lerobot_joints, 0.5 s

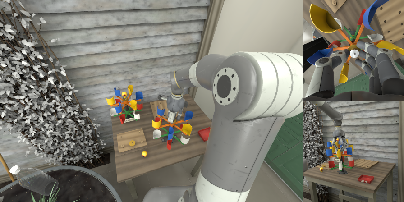R joints 13 13 15 115 -21 63 14, 518 1 241, 0 -1 -100, 89 -45 0, 26, tips 0 -23 175, 30 17 176, 0 26 178, -30 17 176. Torso joints 786. Base. Camera 23 153 841, 74 -3 -68, -4 -100 0
{"j1.pos": 12.8, "j2.pos": 12.6, "j3.pos": 14.6, "j4.pos": 114.5, "j5.pos": -21.3, "j6.pos": 62.7, "j7.pos": 13.9, "grip.pos": 17, "thumb_x.pos": 0.0, "thumb_y.pos": -23.1, "thumb_z.pos": 175.4, "index_x.pos": 30.3, "index_y.pos": 17.2, "index_z.pos": 176.5, "middle_x.pos": 0.0, "middle_y.pos": 25.8, "middle_z.pos": 178.2, "ring_x.pos": -30.3, "ring_y.pos": 17.2, "ring_z.pos": 176.4, "t1.pos": 785.8, "forward.pos": 0.0, "left.pos": 0.0, "turn_left.pos": 0.0}

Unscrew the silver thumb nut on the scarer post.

{"j1.pos": 18.8, "j2.pos": 13.2, "j3.pos": 21.1, "j4.pos": 114.2, "j5.pos": -22.9, "j6.pos": 62.9, "j7.pos": -41.1, "grip.pos": 7, "thumb_x.pos": 0.0, "thumb_y.pos": -18.5, "thumb_z.pos": 174.1, "index_x.pos": 30.3, "index_y.pos": 19.0, "index_z.pos": 177.1, "middle_x.pos": 0.0, "middle_y.pos": 18.9, "middle_z.pos": 177.1, "ring_x.pos": -30.3, "ring_y.pos": 19.3, "ring_z.pos": 176.7, "t1.pos": 785.8, "forward.pos": 0.0, "left.pos": 0.0, "turn_left.pos": 0.0}
